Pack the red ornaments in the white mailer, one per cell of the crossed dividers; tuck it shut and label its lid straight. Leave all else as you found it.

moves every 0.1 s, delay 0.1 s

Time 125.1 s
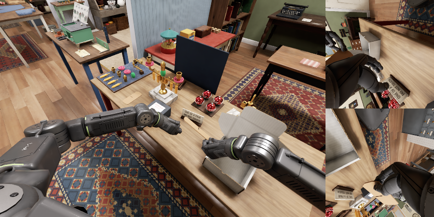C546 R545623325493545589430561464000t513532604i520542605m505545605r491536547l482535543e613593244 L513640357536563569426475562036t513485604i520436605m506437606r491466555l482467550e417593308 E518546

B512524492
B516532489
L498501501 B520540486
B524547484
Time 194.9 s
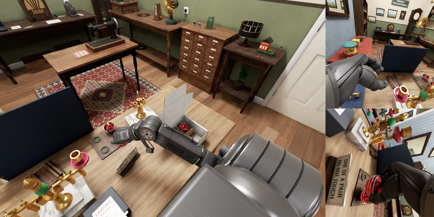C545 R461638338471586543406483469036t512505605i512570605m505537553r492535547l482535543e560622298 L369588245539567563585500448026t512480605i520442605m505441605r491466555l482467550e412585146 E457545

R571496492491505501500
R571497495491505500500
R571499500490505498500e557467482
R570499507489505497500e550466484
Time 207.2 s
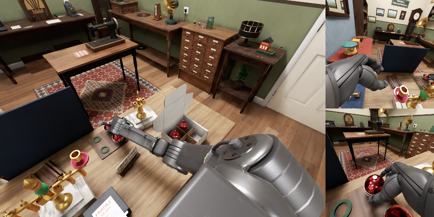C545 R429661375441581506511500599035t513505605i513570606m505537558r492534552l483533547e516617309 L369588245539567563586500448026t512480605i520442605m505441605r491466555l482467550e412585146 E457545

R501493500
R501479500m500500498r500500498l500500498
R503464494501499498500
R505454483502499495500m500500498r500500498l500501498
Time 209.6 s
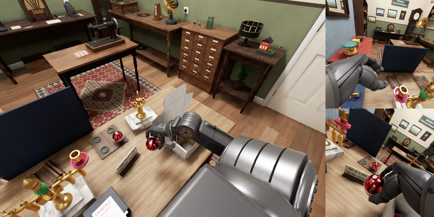C545 R496632334477597489419487557036t513506604i513570606m505538553r491536547l482535543e589606290 L369588245539567563585500448026t512480605i520442605m505441605r491466555l482467550e411585146 E457545

R559505527506477495500e531460504
R560507530507477494500e521471501
R560509532507478494500
R561511533507478493500
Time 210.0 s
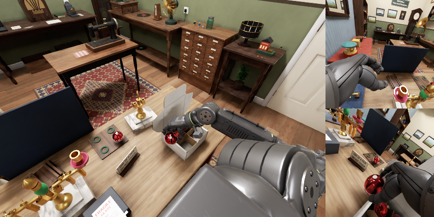C545 R513634342484598491408489537036t513506604i513570606m505538553r491536547l482535543e597597291 L369588245539567564585500448026t512480605i520442605m505441605r491466555l482467550e411585146 E457545

R561513534507480493500
R561515534507481492500
R556515532506483492500e503484516
R549515528505485492500e502485517
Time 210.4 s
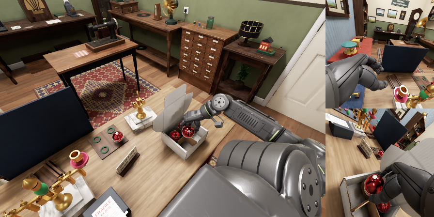C545 R532638354493600497401493515036t513506604i513570606m505538553r491536547l482535543e599592293 L369588245539567563585500448026t512480605i520442605m505441605r491466555l482467550e411585146 E457545

R537512521503489494500e501488515
hold
R510504504
hold
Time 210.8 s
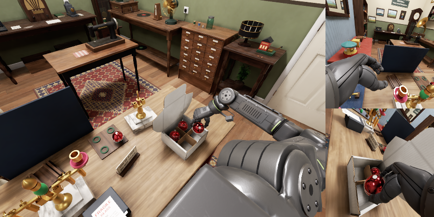C545 R544641361499600500400499503036t513506604i513570606m505538553r491536547l482535543e599588297 L368588245539567563586500448026t512480605i520442605m505441605r491466555l482467550e411585146 E457545

hold
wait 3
R499501499
hold
hold
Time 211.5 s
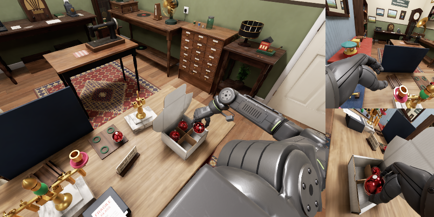C545 R544641361499600500400499502036t513506604i513570606m505538553r491536547l482535543e599588298 L369588245539567563586500448026t512480605i520442605m505441605r491466555l482467550e411585146 E457545

hold
hold
R500513502501499499500
R499525504501498499500
R500538504
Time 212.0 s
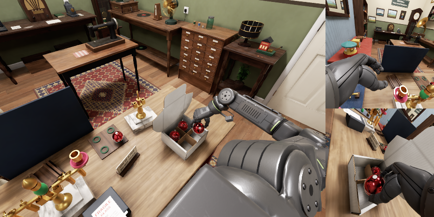C545 R544644361500600500400500502036t513506604i513570606m505538553r491536547l482535543e599589299 L369588245539567563586500448026t512480605i520442605m505441605r491466555l482467550e411585146 E457545

R500542502
R500539500
R500531499
R500524499
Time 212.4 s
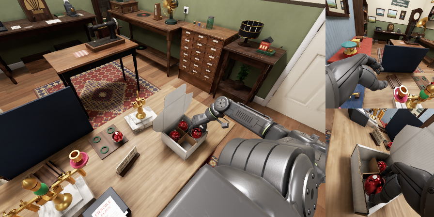C545 R544655362500600500400500501036t513506604i513570606m505538553r491536547l482535543e596592300 L369588245539567563586500448026t512480605i520442605m505441605r491466555l482467550e411585146 E457545

R500518499
R500512499
hold
R501503500
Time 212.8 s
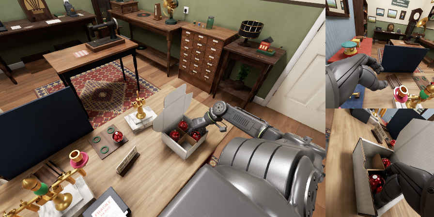C545 R544661362500600500400500501036t513506604i513570606m505538553r491536547l482535543e594595300 L369588245539567563586500448026t512480605i520442605m505441605r491466555l482467550e411585146 E457545

Rt502513500
hold
hold
Rt500506500i500494500
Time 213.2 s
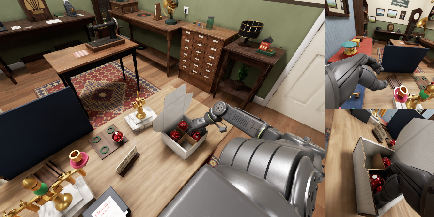C545 R544661362500600500400500501036t514506605i513570606m505538553r491536547l482535543e594595300 L369588245539567563586500448026t512480605i520442605m505441605r491466555l482467550e411585146 E457545

R500502499t499500500i500499500
Rt499499500i500501500
Rt499499500i500502500
Rt500498500i500502500
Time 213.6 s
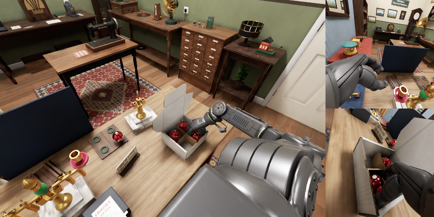C545 R544661362500600500400500501038t513504605i513572606m505538553r491536547l482535543e594595300 L369588245539567563586500448026t512480605i520442605m505441605r491466555l482467550e411585146 E457545

Rt500497500i500503500
Rt500499500i500503500m500499502r500500501l500500501
Rm500499506r500498503l500500503
Rm500498506r500499505l500499503
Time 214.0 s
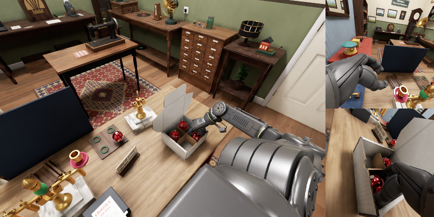C545 R544661362500600500400500501042t513502605i512575606m505537554r491535548l482535543e594595300 L369588245539567563586500448026t512480605i520442605m505441605r491466555l482467550e411585146 E457545

Ri500501500m500499506r500499503l501498505
Rm500500504r500500502l500499503
Rm500501503r500500502
Rl500500501
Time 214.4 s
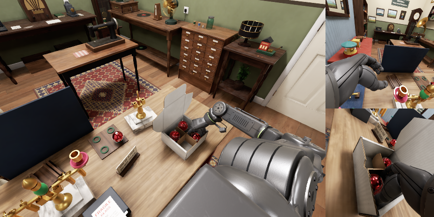C545 R544661362500600500400500501041t513502605i512576606m505536561r492534552l482534548e594595300 L369588245539567563586500448026t512480605i520442605m505441605r491466555l482467550e411585146 E457545

Rr500500502
Rr500500502
R501500500t499498500i500503500l501500501
R501490500t499495500i500506500
R501475500r500500501
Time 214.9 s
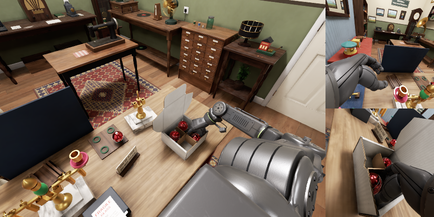C545 R544661362500600500400500501042t513502605i512577606m505537562r492534555l482533549e594595300 L369588245539567563586500448026t512480605i520442605m505441605r491466555l482467550e411585146 E457545

R499461498499502501500t500497500l500499501e514480498
R496452495497506501500
R490455490494511502500
R485461485492517503500
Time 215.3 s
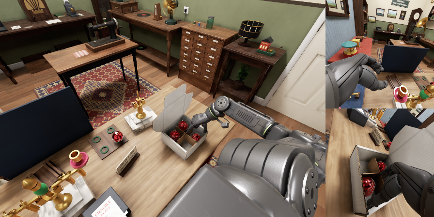C545 R543649361500600499400500504049t512497605i512582606m505537562r492534555l482533550e598589299 L369587245539567563585500448026t512480605i520442605m505441605r491466555l482467550e411585146 E457545

R478470480490520504500
R472476476490522504500
R466481472490523505500
R461484470491524505500
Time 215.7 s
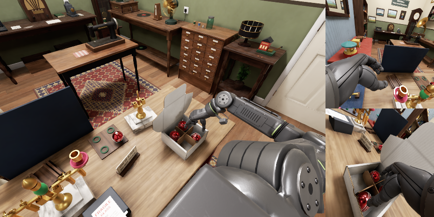C545 R537639356496599490403498523050t512497605i512582606m505537562r492534555l482532550e600588295 L369587245539567563586500448026t512480605i520442605m505441605r491466555l482467550e411585146 E457545

R455488467492524505500
R450492466492524506500
R446496465493524506500
R442499466493524507500
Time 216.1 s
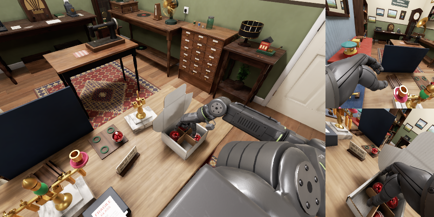C545 R523634346488598484413497548050t512497605i512582606m505537562r492534555l482532550e601590291 L369587245539567563586500448026t512480605i520442605m505441605r491466555l482467550e411585146 E457545

R439502468494524507500
R436505472495524507500
R435507477496525508500e451559490
R435509483497525508500e439563484
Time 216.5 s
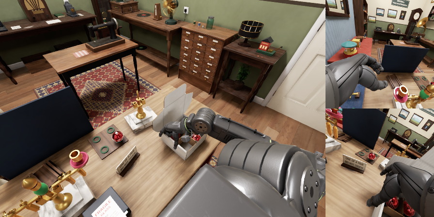C545 R501635334475595482431496572050t512497605i512582606m505537562r492534555l482532550e591605289 L369587245539567563586500448026t512480605i520442605m505441605r491466555l482467550e411585146 E457545

R436510490497525509500
R438512498498524509500
R441513508498524509500
R445514517498523509500
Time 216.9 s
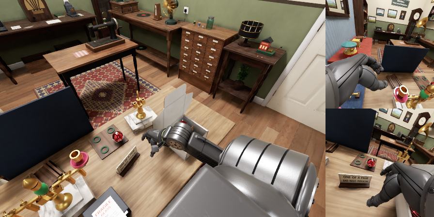C545 R479638331462592487455493589050t512497605i512582606m505537562r492534555l482532550e569623282 L369588245539567563586500448026t512480605i520442605m505441605r491466555l482467550e411585146 E457545

R451515527497523509500
R456516535497523509500e442515502
R462517543496524509500e454506519
R467516549496524509500e461501529
